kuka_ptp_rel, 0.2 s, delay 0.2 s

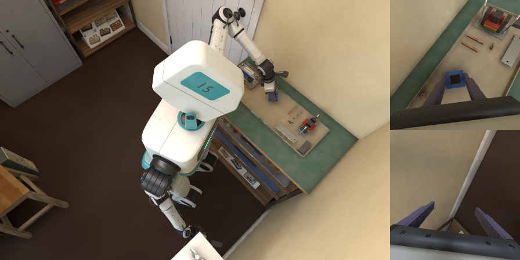R joints -9 0 24 51 -107 27 7, 344 -300 412, 62 14 -77, -78 11 -61, 128. L joints 61 112 -87 128 -116 47 48, 325 512 834, 38 14 -91, 34 -94 0, 55. Torso joints 329. Base. Camera 257 -356 2038, -18 37 -91, 90 44 0

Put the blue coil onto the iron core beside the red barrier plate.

L: PTP_REL {A1 2.00, A2 -10.43, A3 4.94, A4 -3.72, A5 -0.38, A6 12.14, A7 10.41}
L: GRIP(46.6)
